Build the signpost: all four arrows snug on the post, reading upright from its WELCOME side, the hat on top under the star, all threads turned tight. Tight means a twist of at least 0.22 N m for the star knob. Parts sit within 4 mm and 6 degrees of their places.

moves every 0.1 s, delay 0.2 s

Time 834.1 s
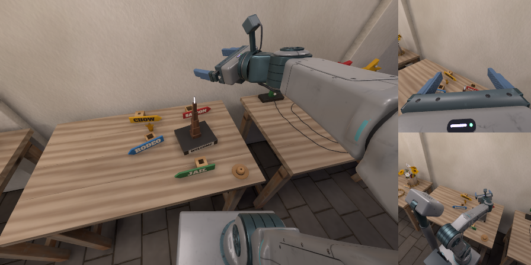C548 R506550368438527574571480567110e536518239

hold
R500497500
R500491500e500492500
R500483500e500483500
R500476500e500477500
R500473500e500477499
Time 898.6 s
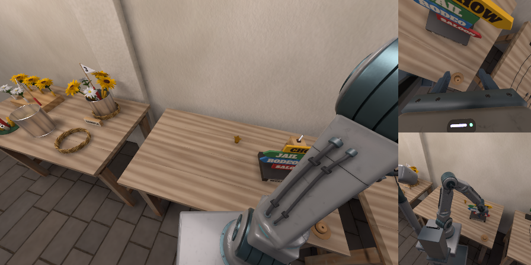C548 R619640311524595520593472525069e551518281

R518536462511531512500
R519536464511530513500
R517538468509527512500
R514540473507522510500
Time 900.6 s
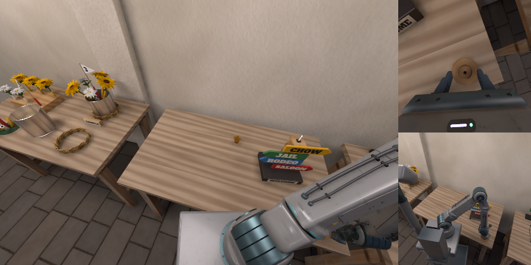C548 R631688286517595526584500446059e602546289

R500509500
hold
R500501500
R500500500500500500460
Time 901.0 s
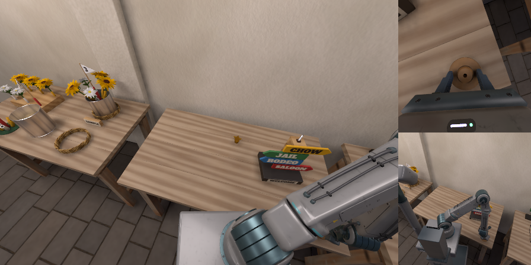C548 R631694286517595526584500446056e607554292

R500500500500500500460
R500500501500500500490
R500500500500500500490
R500498500500499500490
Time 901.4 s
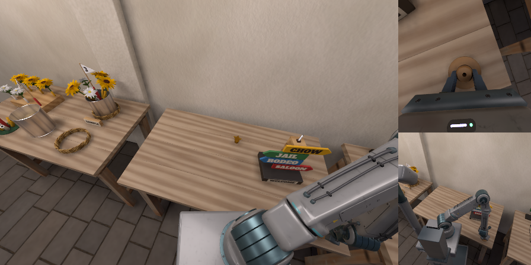C548 R631694286517595526584500446037e607554292

R500488501
R499474504500499500500
R496460511500497500500
R493452518500494500500
R491450526499491500500
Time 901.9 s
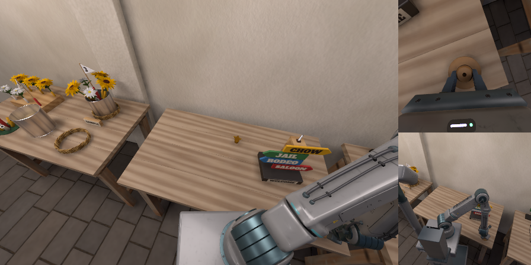C548 R631690287517595527585500447037e604550291

R490451530499489500500
R489453534499488500500
R489453534500488500500
R488453534500488501500
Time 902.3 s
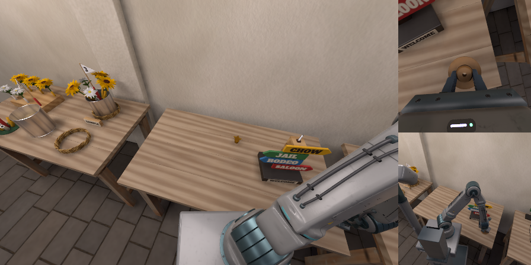C548 R627670296514595527590499456036e587533288

R488453534500489501500
R488453534499489501500
R488453534500488500500
R488453533500488500500
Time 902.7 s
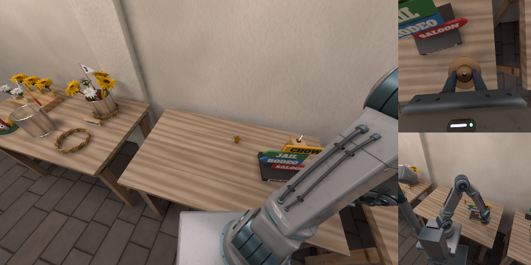C548 R623652310509595529596500472036e567524288

R488453533501488500500
R488453534501488500500
R488454535501488501500
R487459537501488501500
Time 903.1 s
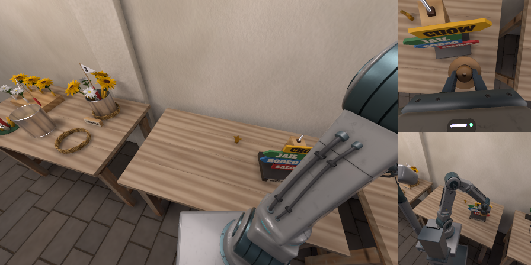C548 R618633323504595530599500488036e554519283

R486466539501488500500
R487480536501490500500
R490493529501492500500
R495504517
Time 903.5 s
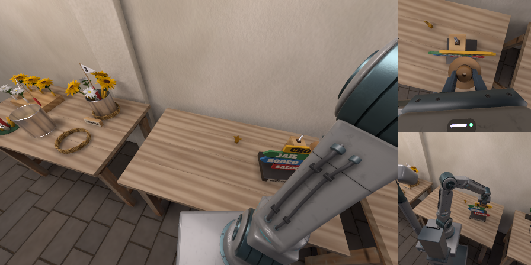C548 R613616337499595531600500505036e548517279

R498507507
R500507500
R500505499
R500503500
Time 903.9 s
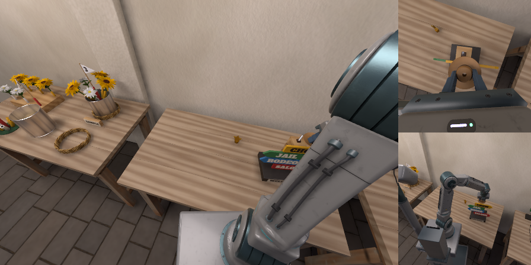C548 R610616345496595531599500512036e549518283

R500502500
hold
hold
hold
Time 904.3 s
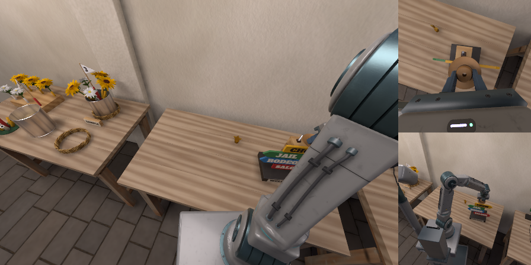C548 R610617345496595532599500512036e549518283

R499500508
R498500517
R496501526
R496502528
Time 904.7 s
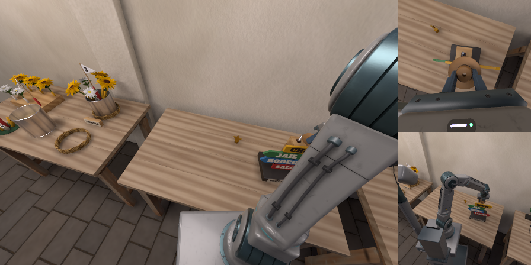C548 R610617347496595532599500512036e550518284

R496504525
R497505520
R498504511
hold
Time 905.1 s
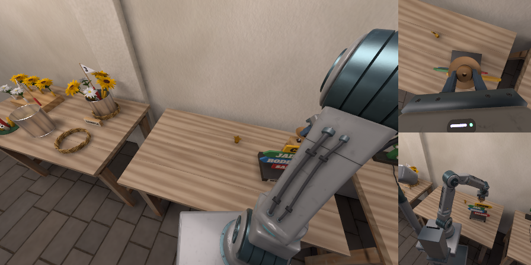C548 R608619357496595531599500512036e551520290

hold
hold
hold
R501501500
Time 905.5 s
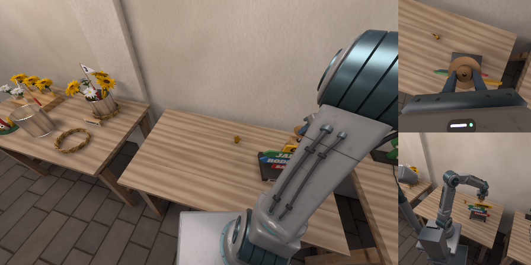C548 R608619359496595532599500511036e551520292

R501502500
R501503500
R501503500
R500504500
R500504500
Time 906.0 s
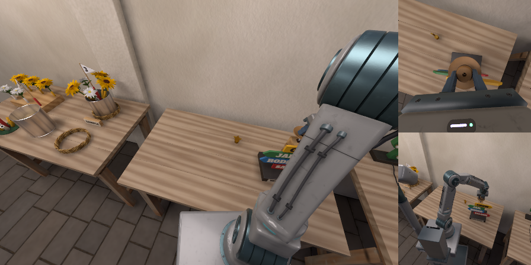C548 R608620359496595531599500511036e551521292

R500505500
R500505500
R500504500
hold
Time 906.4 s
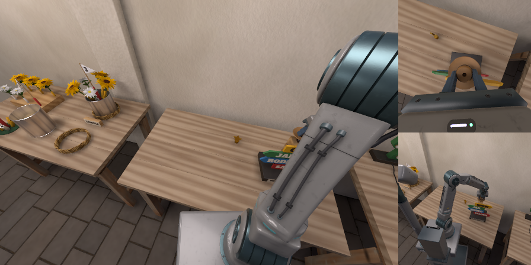C548 R609622359497595532599500511036e552521293

hold
hold
R500507500
R500514500
R500519500
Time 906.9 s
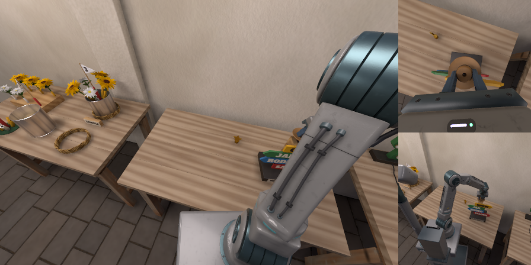C548 R609623359497595532599500511036e552521293

R500517500
R500511500
R500504500500500500520
hold
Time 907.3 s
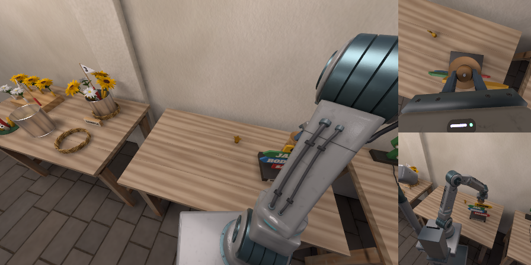C548 R608630359496595531599500512036e554523296

hold
hold
R500498499
R501488495
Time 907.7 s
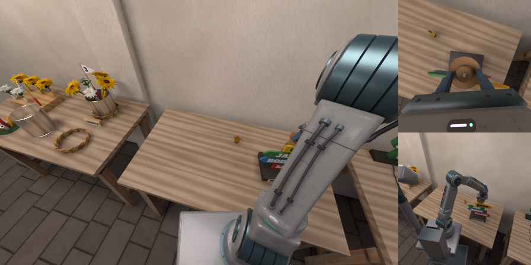C548 R608630359496595531599500511056e554523297

R500477493500498499500
R495475497501486494500
R489483505501473488497
R484498514501463483500
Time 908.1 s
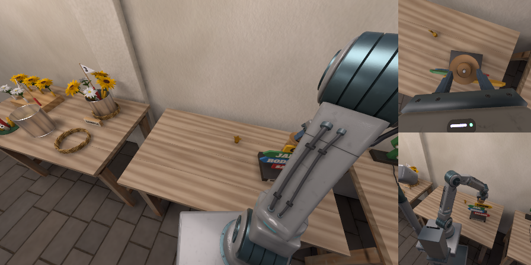C548 R608624357497595532599499514056e553521294

R482510519500459481500
R481517522499457481500
R481517523499456481495
R480517522498456481500
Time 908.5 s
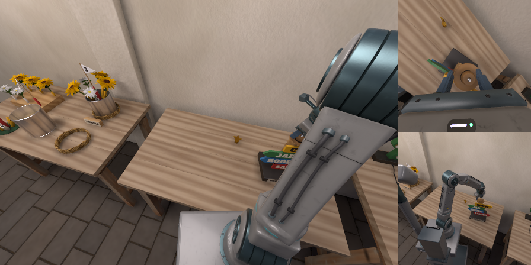C548 R602624363502595532577478560053e550520291

R480517521497456481500
R480517522496456481500
R480518522496456482496
R480517522495456483500
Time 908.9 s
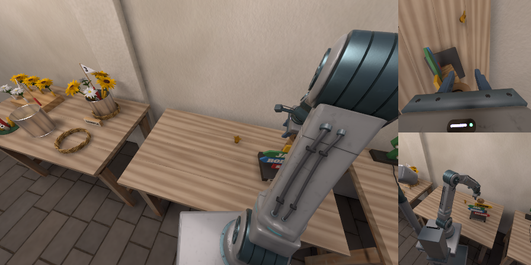C548 R594631371507594532521467592048e550521295

R480517521494457483500
R480517522493456484500
R479518521492456485497
R480518521492456486500
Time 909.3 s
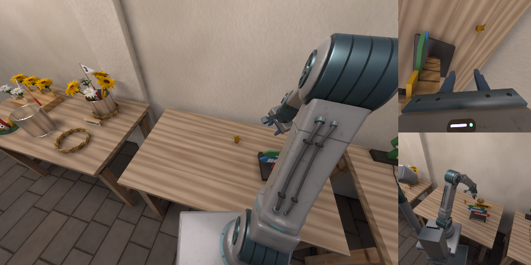C548 R587638380511595531457477587044e550524302

R479517521491456487500
R480517521491456488500
R480518520490455489500e510515521
R480518519489455491500
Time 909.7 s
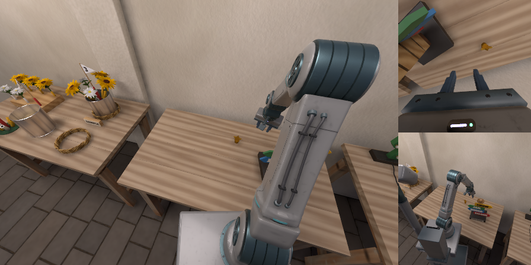C548 R578645388511596526411498546041e551529311

R479517519489455493500
R479517519489455495500
R479518519489455497500
R479518519489455498500
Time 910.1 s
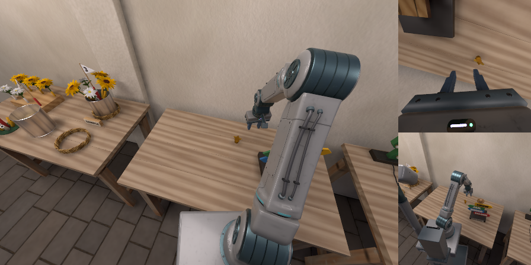C548 R570652396508598517402511484041e555535320

R479519519490455499500
R480523518491456500500
R483528516492460501500
R488531511495473502500
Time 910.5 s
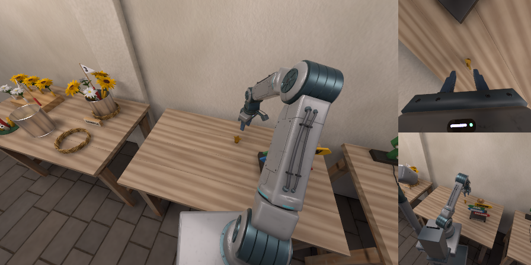C548 R562659404503600506431506428041e561546329

R493528506498486501500
R498520501
R500512500
R501507500
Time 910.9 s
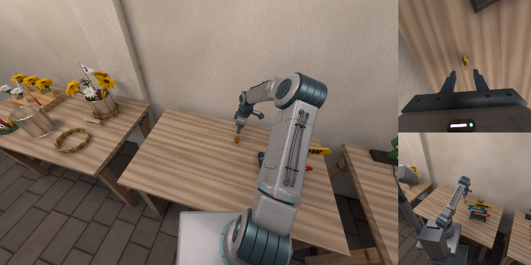C548 R557671408500600500458500409041e565558338

R500504500
hold
hold
hold
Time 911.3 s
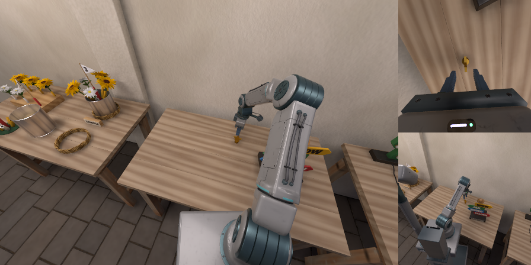C548 R557674408500600500458500409041e565560339

R501510499500501500490
R502521498500503500488
R502531497
R501532498500502500500
R500530498
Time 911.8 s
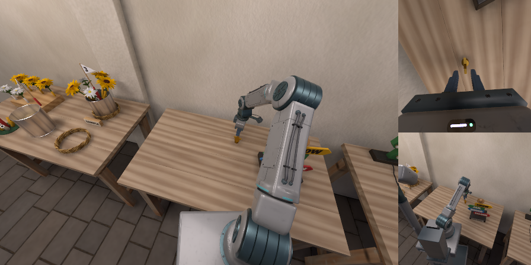C548 R558677407500600500457500410029e565562341

R500524499500501500497
R500516500
R501509500
hold
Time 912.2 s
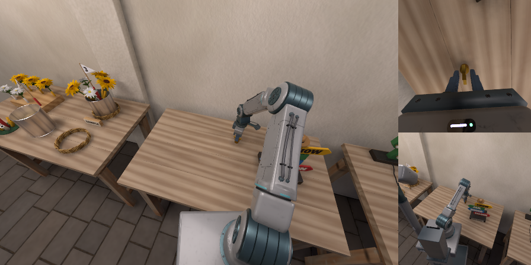C548 R558689407500600500455500411026e565569345

hold
R500499500500500500474
hold
hold
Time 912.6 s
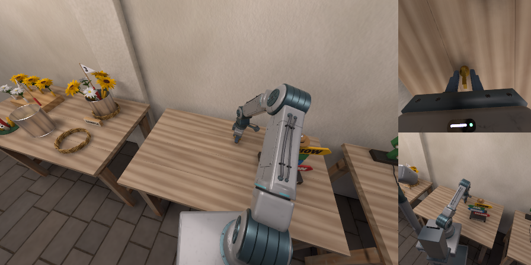C548 R558692407500600500455500411026e565570345

hold
R500498500
R501488499
R502476497500499500500
R507462493500497500500
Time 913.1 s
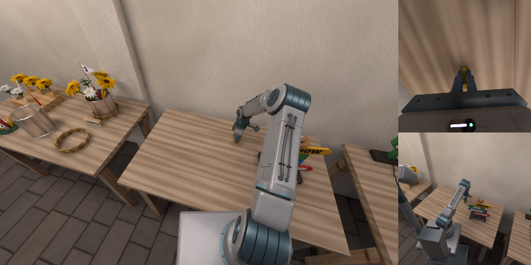C548 R558691407500600500455500411008e565570345

R512454487500494500500
R518451482500492500500
R522454477500490500500
R524456475500490500500
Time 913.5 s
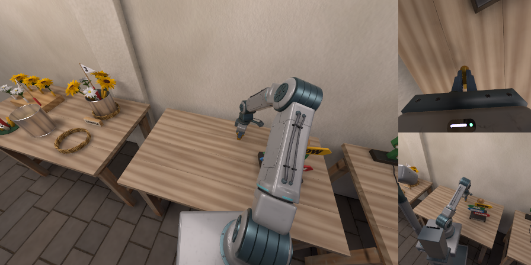C548 R561678404500600500458500409008e567560339

R525456475500489500500
R525456475499489500500
R525457475499489500500
R524457475499489500500
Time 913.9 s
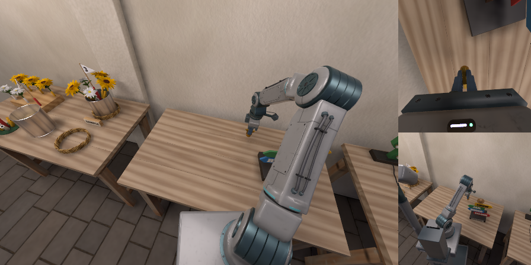C548 R570660395500600501471501404008e572547325

R524456474500489500500
R524456474500489500500
R525456475500490500500
R525456475500490500500
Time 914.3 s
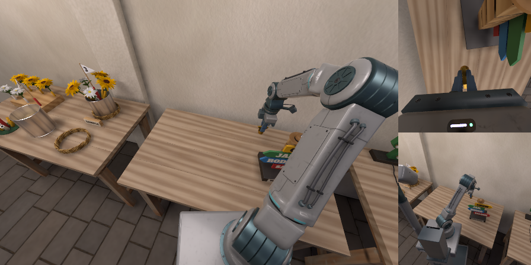C548 R580643385500600500487500401008e574537311

R524456475500489500500
R524457474499489500500
R525458474499489500500e495488471
R527462473500489500500
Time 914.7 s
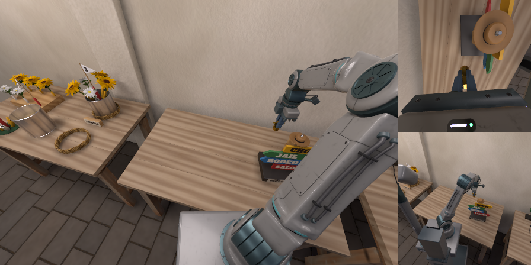C548 R589625375500600501501501400008e572529297

R529469471500489500500
R525482474500491500500
R520495480500493500500
R511505489
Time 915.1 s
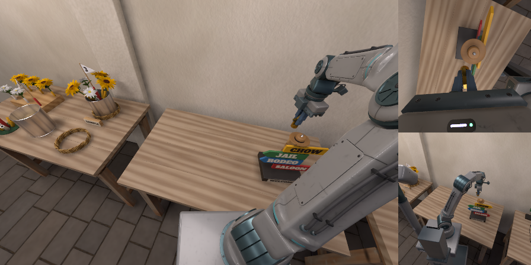C548 R600610364500600500517500401008e570524286

R504508496
R500507500
R500505501
hold
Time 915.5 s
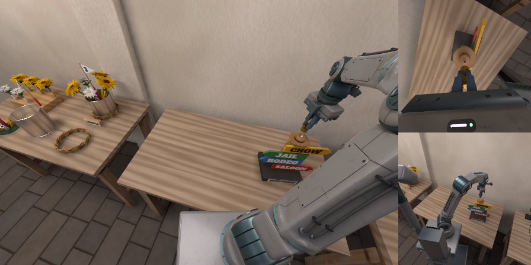C548 R605610358500600500523501403008e570523283

R500501500
hold
hold
R505504500
R509508500
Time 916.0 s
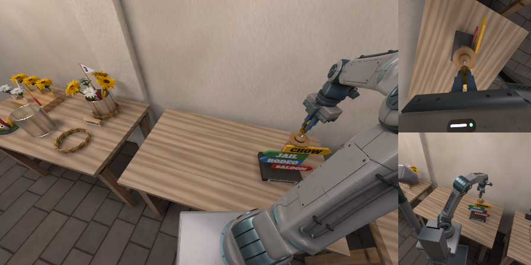C548 R605612358500600500523501403008e571524283

R510512501
R506511501
R502507500
hold
